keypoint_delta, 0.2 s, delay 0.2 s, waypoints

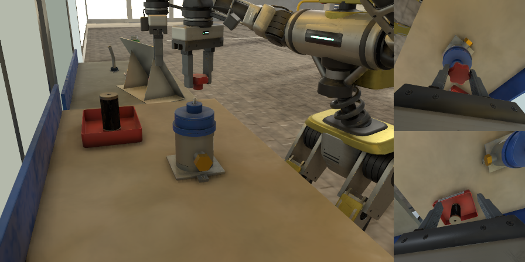R -108 180 970, 0 100 -1, 15 -1 -99, 79. L 4 189 759, 0 100 0, -75 0 -66, 45. Base. Camera 417, 0 38 92, 100 -1 0

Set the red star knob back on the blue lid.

R489506523502500503495502502 L493516515506501508491501495 B499500500
